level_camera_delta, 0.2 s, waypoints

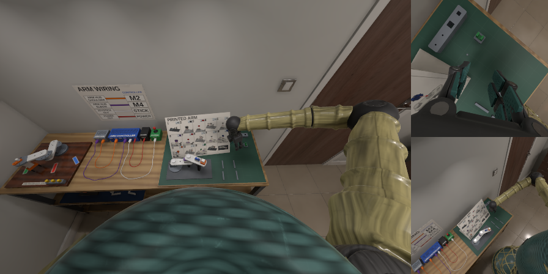R 207 757 520, 25 96 11, 38 0 -92, 50. Head 4 52. Camera 884, 0 79 61, 100 0 0

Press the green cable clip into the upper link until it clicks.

R533516524498514510500 E501500
